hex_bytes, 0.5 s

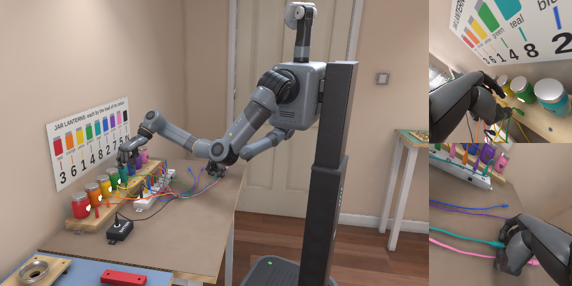R 14 618 1355, 0 100 0, -75 0 67, 7, tips 17 30 107, 25 63 109, 6 44 75, -13 41 66. L -351 482 1150, -10 99 -11, 71 15 69, 8, tips 24 -26 124, 25 -67 125, 6 -35 75, -12 -33 68. Base. Camera 617, 0 31 95, 100 -1 0

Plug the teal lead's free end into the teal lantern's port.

8027FE7EB800800800FEF7F88397F77FE7977FE800800800800800800800800800800800800EA8800800800800800800800800800800800800800800800
